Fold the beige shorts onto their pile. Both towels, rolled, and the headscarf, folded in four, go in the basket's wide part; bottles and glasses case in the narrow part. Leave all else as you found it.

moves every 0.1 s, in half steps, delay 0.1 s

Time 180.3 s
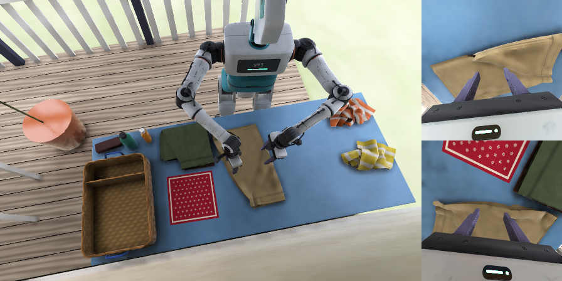C568 R520803338503600493464507593071e466726395 L566804350475597495517500402071e642731399

R522526520511530502500 L521516493501500502500
R521524518510528503500 L519514494
R515514512505516502500 L511508496
R504504505
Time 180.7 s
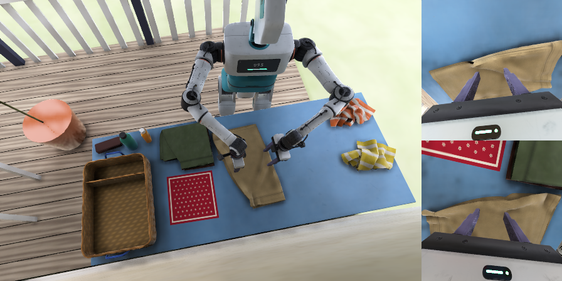C568 R525807341500600500482500598071e471728393 L569807349475597496517500402071e644733400

L500500500
hold
R499504498 L500504500e497494499
R497520499 L502520499
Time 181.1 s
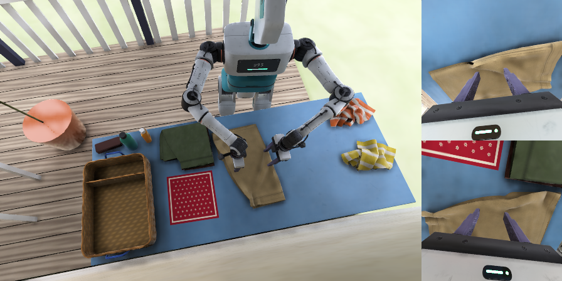C568 R524808341500600500482500598071e471728393 L569807349475597496517500402071e644733400

R493538498 L504538501
R492548496 L506548500
R492546496 L506546500
R497532499500500500500 L502532499
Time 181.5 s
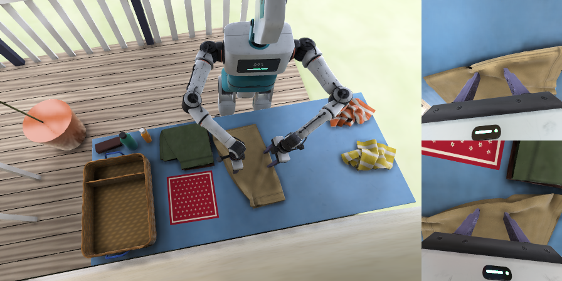C568 R523817341500600500482500598071e471733393 L571816349475597496517500402071e644737400

R498520501 L500520500
R500514500 L500514500
R500514500 L500514500
R500514500 L500514500
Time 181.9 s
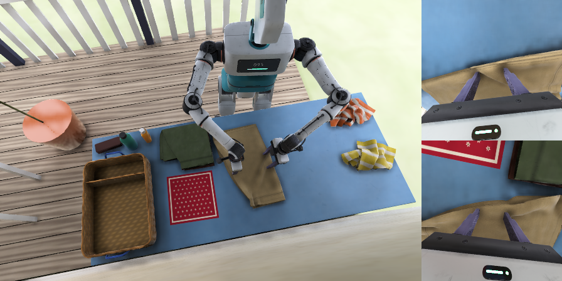C568 R523821341500600500482500598071e472735393 L571820349475597496517500402071e644739400

R500514500 L500514500
L500510500
hold
hold
R500510500500500500490 L500510500500500500490
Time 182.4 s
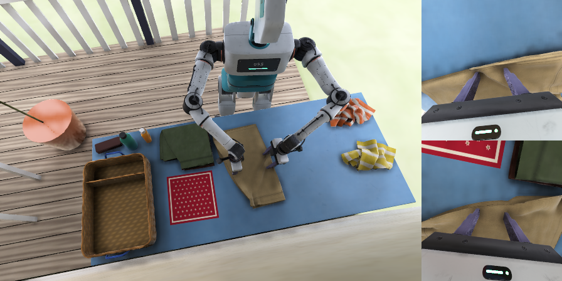C568 R523821341500600500482500598071e472735393 L571821349475597495517500401070e643740400

R500510500500500500490 L500510500500500500490
R500510500500500500490 L500510500500500500490
hold
R500510500500500500490 L500510500500498500490
R500510500502500499490
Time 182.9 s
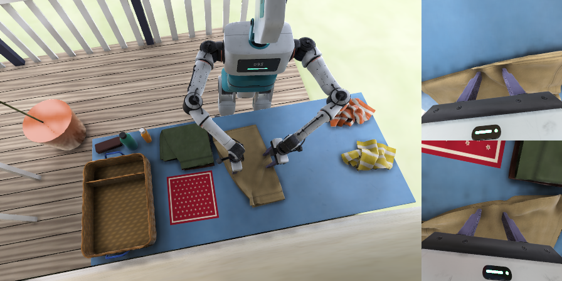C568 R523821341500600500482500598061e472735393 L570820349474597495518500402061e644740400

R500510500502500499490
hold
hold
R498510501
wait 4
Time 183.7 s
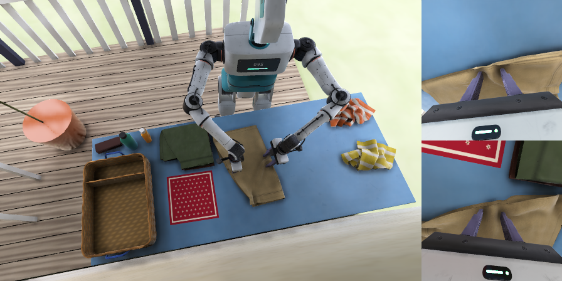C568 R523821341500600500482500598052e472736393 L570821349474596495518500402052e644740400

hold
R498510501501500502490 L503510501502500499490
R498510501501500502490 L502510499502500499490
R498510501500500500492 L502510499499500498490
hold
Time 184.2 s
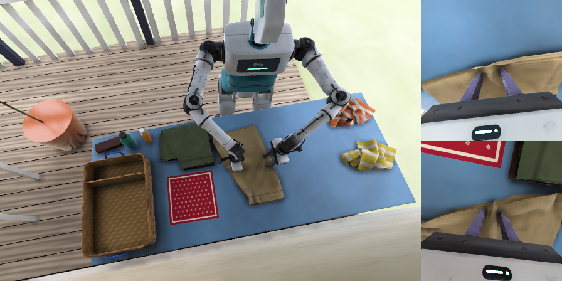C568 R523821341500600500482500598042e472735393 L570821349474597495518500402044e643740400

R498510501500500500492 L503510501500500500490
hold
hold
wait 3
R498512501503500501490 L503510501501500497490
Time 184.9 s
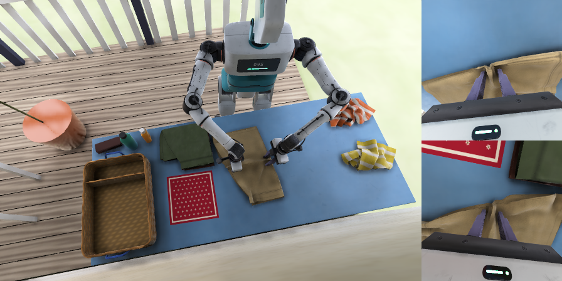C568 R523821341500600499482501598035e472735393 L570820349474596495518499402035e644740400

R498512501503500501490 L503510501501500497490
R498510501500500500490 L502510499502500499490
R498512501500500500490 L502510499502500499490
R498512501501500502490 L503510501502500499490
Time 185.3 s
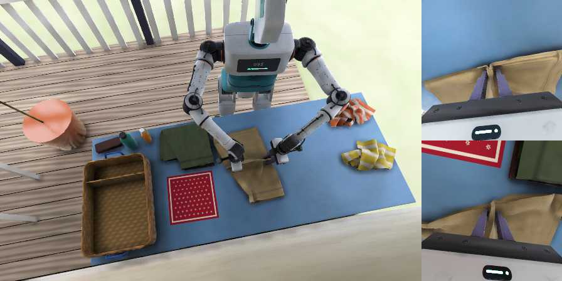C568 R523821341501600499483501598026e472735393 L570820349474597495518500402017e644740400

R498512501501500502490
hold
hold
hold
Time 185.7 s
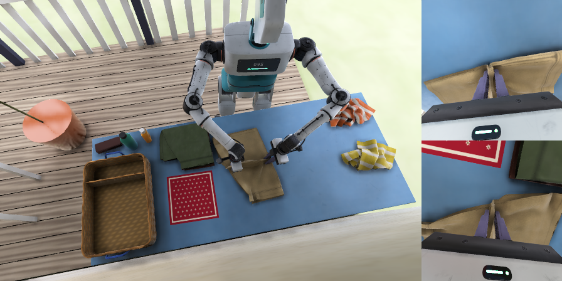C568 R523821341500600499483501598017e472735393 L570820349474596495518499402017e644740400

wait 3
R498512501502500499492 L503510501502500499492
R498512501502500499492 L503510501502500499492
R498512501500500500492 L501510502502500499492
R498512501501500502494
R498512501501500502494
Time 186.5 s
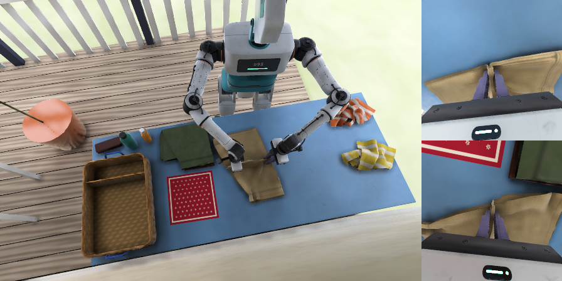C568 R523821341500600500483501598012e472735393 L570820349474596495518500402017e644740400

R498512501500500500494
hold
hold
L503510501502500499493
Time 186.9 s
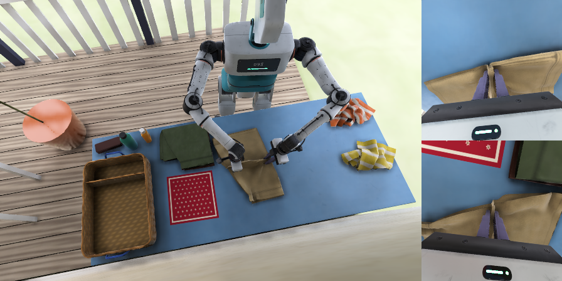C568 R523821341500600499483501598011e472735393 L570820349474596495518500402012e644740400

L503512501502500499494
L503512501502500499494
L503512501502500499495
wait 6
R498488501 L503488501499502498500e502484499
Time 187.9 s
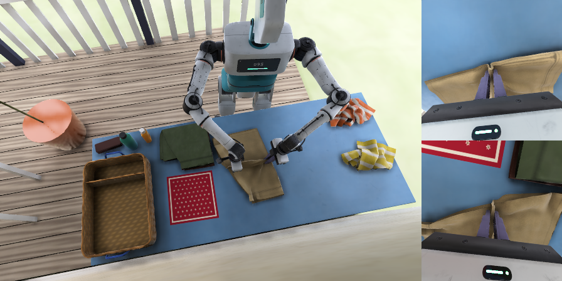C568 R523821341500600499483501598011e472735393 L570820349474596495518500402010e644740400

R498462501500500500500 L503462501e507470502
R498446501 L501446502499500498500
R501440502497500499500 L501440502
R501442502 L500442500498500501500
